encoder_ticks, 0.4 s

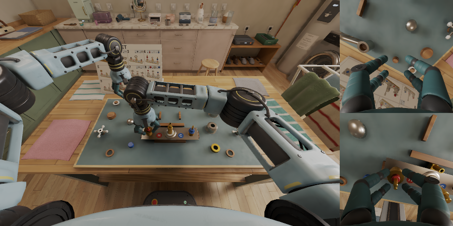R joints 82 -1 -86 85 -99 94 -20, 399 99 88, 0 0 -100, 27 -96 0, 24, tips 19 -20 130, 19 19 130, -19 20 130, -19 -21 130. L joints 105 33 -107 69 -75 86 156, 580 219 147, 0 0 -100, -53 85 0, 34, tips 19 25 131, 19 -25 131, -19 -25 131, -19 25 131. Torso joints 701. Base. Head 0 51. Camera 131 1 535, 63 0 -78, 0 -100 0
2981,2035,1075,3010,924,3115,1817,24,19,-20,130,19,19,130,-19,20,130,-19,-21,130,3240,2426,827,2835,1193,3026,3819,34,19,25,131,19,-25,131,-19,-25,131,-19,25,131,701,0,0,2048,2045,2629

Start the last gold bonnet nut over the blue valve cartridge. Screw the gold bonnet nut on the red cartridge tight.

3042,2156,1145,3162,1005,3188,1711,38,19,-27,131,19,27,131,-19,27,131,-19,-27,131,3282,2480,841,3031,1193,3032,3881,34,19,25,131,19,-25,131,-19,-25,131,-19,25,131,701,0,0,2048,2045,2629
